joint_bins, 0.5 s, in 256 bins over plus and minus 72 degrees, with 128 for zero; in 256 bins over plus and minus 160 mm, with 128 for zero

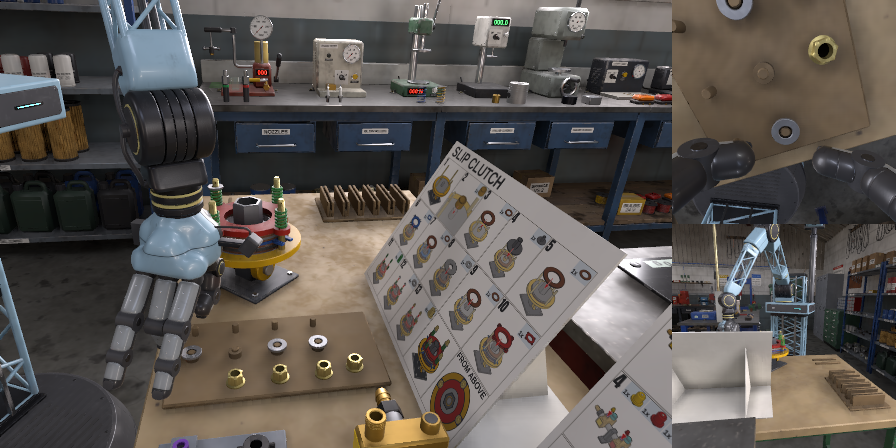R joints -6 47 -20 110 33 28 47, 664 -110 904, 0 1 -100, 8 -100 -1, 41, tips 0 -33 158, 30 124 157, 0 31 160, -30 124 157. Torso joints 622. Base. Camera 991 -570 1308, -24 88 -41, 96 28 4

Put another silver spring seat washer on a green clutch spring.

132 134 132 126 130 123 125 42 128 130 128 128 128 128 128 123 128 128 128 128 128 128 128 128
